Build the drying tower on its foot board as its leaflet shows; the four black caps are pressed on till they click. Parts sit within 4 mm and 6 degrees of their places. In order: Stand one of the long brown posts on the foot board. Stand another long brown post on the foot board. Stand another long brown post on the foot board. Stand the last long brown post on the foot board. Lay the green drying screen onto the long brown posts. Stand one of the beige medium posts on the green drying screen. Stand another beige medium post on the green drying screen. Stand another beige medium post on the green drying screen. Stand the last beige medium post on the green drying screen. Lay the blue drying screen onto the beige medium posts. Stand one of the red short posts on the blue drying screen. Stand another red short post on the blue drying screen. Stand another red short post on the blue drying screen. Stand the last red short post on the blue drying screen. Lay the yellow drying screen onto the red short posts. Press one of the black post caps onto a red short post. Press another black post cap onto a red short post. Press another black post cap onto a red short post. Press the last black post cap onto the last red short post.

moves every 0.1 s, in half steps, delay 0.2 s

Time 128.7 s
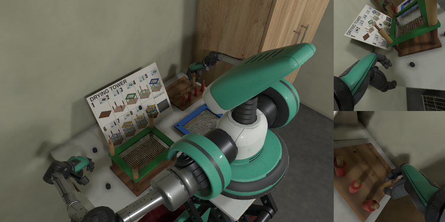C545 R548770587500600500408500540016t515530624i524560626m506562625r490540565l479539559e614698513 L423753410500600506466506406048t514484624i523422625m506422625r490460566l478461559e465683325

R500460492i499495499r500500497l501501497e527470506
R494442473500494500500t501511497r500500497
R486434450500488500500r500500497l500500498
R481436426500484500500t502512497i499494498r500501497l500500498
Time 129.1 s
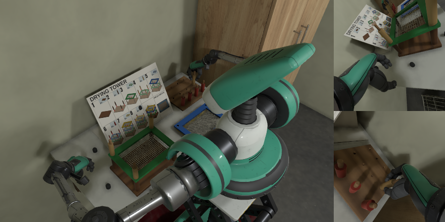C545 R548765587500600500408500540015t515531624i524559625m506561625r490540561l479539556e617695513 L423753410500600506466506406048t514484624i523422625m506422625r490460566l478461559e465683325

R479444410497482500500t502514496i499493498m500494498l500500498
R476450405497480500500t502515495i498492497m500493497l500501498
R473452402499478499500r499501499
R473460399499476499500l500501499
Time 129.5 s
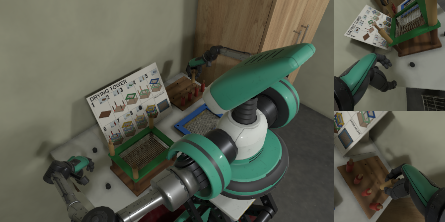C545 R545752573500600501405499530014t515531624i524559626m506561625r491541558l479540553e629688512 L423753410500600506466506406048t514484624i523422625m506422625r490460566l478461559e465683325

R472466397499476501500t502514496r499501499l500501499
R471474395499478501500
R471480392497476500500
R471484392499476499500r500501499
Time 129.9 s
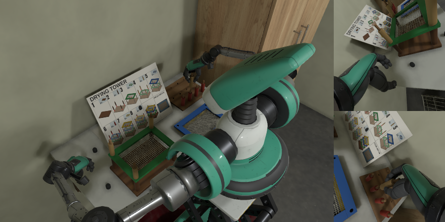C545 R541743553500600501401500515014t515531624i524559625m506561625r490542557l478541551e637684509 L423753410500600506466506406048t514484624i523422625m506422625r490460566l478461559e465683325

R471486392499476499500
R471486392497476500500
R472486394499476501500e497490503
R472484394500476500500t502513496i499493498m499494498r500501500
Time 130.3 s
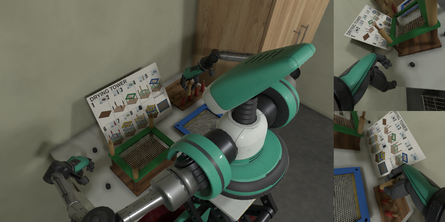C545 R535739530500600501400500498014t515531624i524559625m506561625r490542556l478541551e639683508 L423753410500600506466506406048t514484624i523422625m506422625r490460566l478461559e465683325

R471484395500478500500t502515496m499493498
R471486392499478499500
R472486394499476499500t501510497i499495498m500496498
R472486394499476501500i499494498m500495498
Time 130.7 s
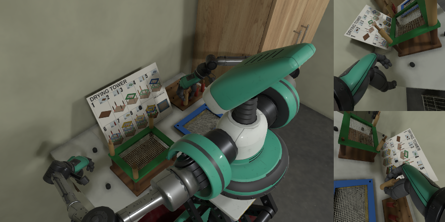C545 R530735508500600501402500481014t515531624i524559626m506561625r490543556l478541551e637682509 L423753410500600506466506406048t514484624i523422625m506422625r490460566l478461559e465683325

R472486394499476501500
R472486394500476500500
R471484395500476500500
R471484395499478499500e426508522
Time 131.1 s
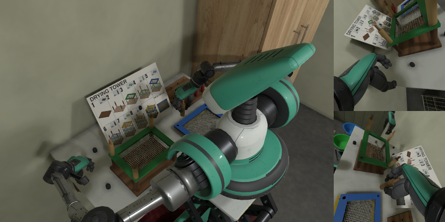C545 R525732486500600500406500465014t515531624i524559625m506561625r490543556l478541551e630685512 L423753410500600506466506406048t514484624i523422625m506422625r490460566l478461559e465683325

R471486395499478499500
R474490398500478500500
R477496409499480501500
R484514434499486501500
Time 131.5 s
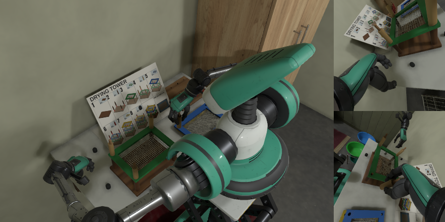C545 R520728463500600500413500450014t515531624i524559625m506561625r490543556l478541551e614688515 L423753410500600506466506406048t514484624i523422625m506422625r490460566l478461559e465683325

R491530462500492500500
R496524483500496500500
hold
hold
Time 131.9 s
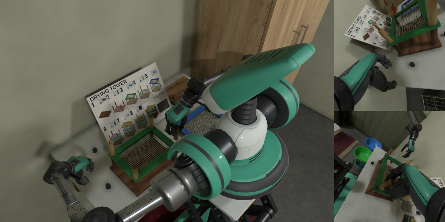C545 R516730449500600500419500441014t515531624i524559625m506561625r490543556l478541551e602692515 L423753409500600506466506406048t514484624i523422625m506422625r490460566l478461559e465683325

hold
R501514501499500504500
R501528501497500506500
R503532503497500506500
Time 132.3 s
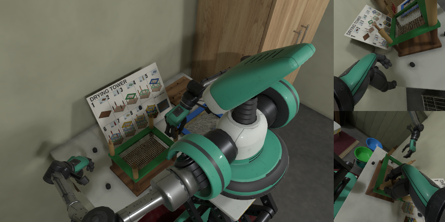C545 R516731448500600500420500440014t515531624i524559625m506561625r490543556l478541551e601692515 L423753410500600506466506406048t514484624i523422625m506422625r490460566l478461559e465683325

R503532503
R501528501
R500526500499500501500
R499524499
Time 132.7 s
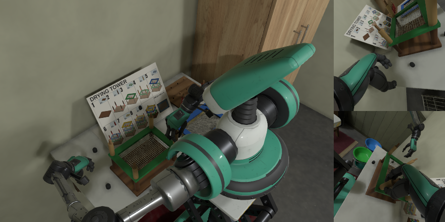C545 R517738449497600499420497440014t515531624i524559625m506561625r490543556l478541551e605695514 L423753410500600506466506406048t514484624i523422625m506422625r490460566l478461559e465683325

R501522499
R501514499
hold
hold
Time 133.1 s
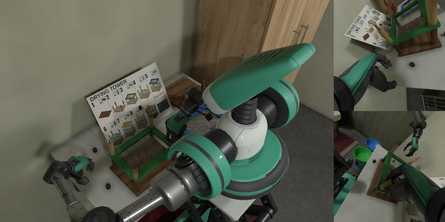C545 R516742449496600498420496440014t515531624i524559625m506561625r490543556l478541551e606697514 L423753410500600506466506406048t514484624i523422625m506422625r490460566l478461559e465683325

hold
Rt501505499i499497499m500497499
R500500500t500499500i500499500m500499500
Ri500501500m500501500
Rt500499500i500502500m500502500
R501500499t500499500i500503500m500503500
